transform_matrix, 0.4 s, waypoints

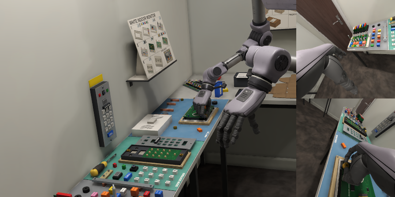R 286 -319 30, 0 1 -100, 88 47 1, 3, tips 11 33 108, 22 58 109, 5 43 69, -11 40 61, -27 38 56. L 592 425 283, 0 0 -100, -100 0 0, 96, tips 15 12 123, 26 -105 124, 5 -106 125, -16 -106 122, -40 -102 103. Base. Camera 1113 1197 706, -31 -90 -30, -93 36 -11
right matrix: -0.473 0.881 0.002 0.286 0.881 0.473 0.009 -0.319 0.007 0.005 -1.000 0.030; gripper: 0.003; thumb: 0.011 0.033 0.108; index: 0.022 0.058 0.109; middle: 0.005 0.043 0.069; ring: -0.011 0.040 0.061; little: -0.027 0.038 0.056
left matrix: 0.000 -1.000 0.000 0.592 -1.000 0.000 0.000 0.425 0.000 0.000 -1.000 0.283; gripper: 0.096; thumb: 0.015 0.012 0.123; index: 0.026 -0.105 0.124; middle: 0.005 -0.106 0.125; ring: -0.016 -0.106 0.122; little: -0.040 -0.102 0.103
base: 0.000 0.000 0.000

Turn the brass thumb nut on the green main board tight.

right matrix: -0.047 0.999 0.001 0.287 0.999 0.047 0.009 -0.321 0.009 0.001 -1.000 0.030; gripper: 0.000; thumb: 0.019 0.049 0.100; index: 0.021 0.043 0.099; middle: 0.005 0.043 0.064; ring: -0.011 0.041 0.057; little: -0.027 0.039 0.052
left matrix: 0.000 -1.000 0.000 0.593 -1.000 0.000 0.000 0.425 0.000 0.000 -1.000 0.283
